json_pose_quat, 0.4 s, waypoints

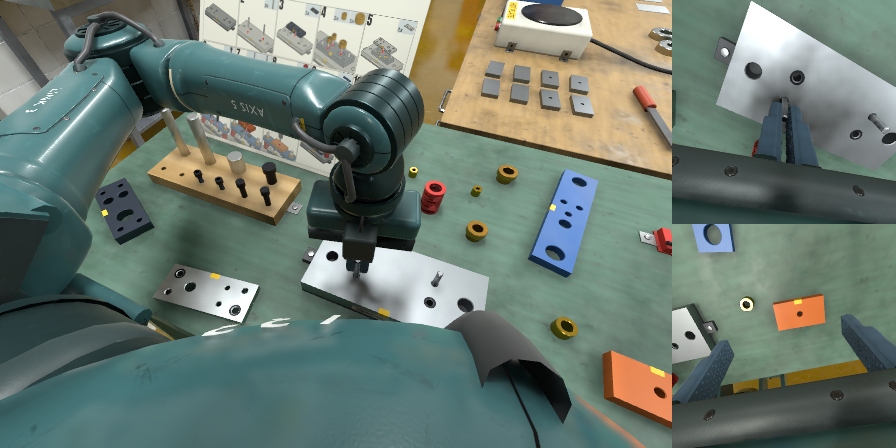R 346 -261 181, 1 0 -100, 0 -100 0, 110. L 298 88 67, 1 0 -100, 26 -97 0, 6. Base. Head 24 52. Camera 98 31 411, 56 25 -79, 41 -91 0
{"right": {"position": [0.346, -0.261, 0.181], "rotation": [0.001, 1.000, 0.000, 0.003], "gripper": 0.110}, "left": {"position": [0.298, 0.088, 0.067], "rotation": [0.002, -0.991, -0.130, -0.007], "gripper": 0.006}, "base": [0.000, 0.000, 0.000], "head": [0.420, 0.909]}

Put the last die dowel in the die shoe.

{"right": {"rotation": [0.000, 1.000, 0.000, 0.000]}, "left": {"position": [0.298, 0.088, 0.057], "rotation": [0.000, -0.991, -0.132, -0.003], "gripper": 0.000}}
